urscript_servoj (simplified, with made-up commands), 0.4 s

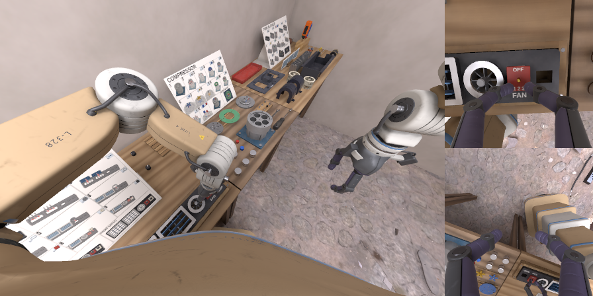R joints 123 48 -119 133 -73 13 3, 297 -303 250, 0 0 -100, -98 21 0, 50, tips 0 -34 146, 0 33 146. L joints 87 -12 -122 98 -69 -10 -15, 285 76 66, 11 14 -98, 82 -57 1, 14, tips 0 16 144, 0 -15 144. Torso joints 607. Base. Camera 89 3 647, 58 5 -81, 8 -100 0
right: servoj([2.1523, 0.8410, -2.0738, 2.3186, -1.2730, 0.2343, 0.0560])
right: rq_move(154)
right: set_thumb([0.000, -0.034, 0.146])
right: set_index([0.000, 0.033, 0.146])
left: servoj([1.5252, -0.2079, -2.1255, 1.7096, -1.2087, -0.1776, -0.2580])
left: rq_move(226)
left: set_thumb([0.000, 0.016, 0.144])
left: set_index([0.000, -0.015, 0.144])
set_torso([0.607])
set_base([0.000, 0.000, 0.0000])

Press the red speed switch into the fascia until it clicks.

right: rq_move(153)
left: rq_move(250)
left: set_thumb([0.000, 0.009, 0.143])
left: set_index([0.000, -0.005, 0.142])
set_base([0.000, 0.000, 0.0001])
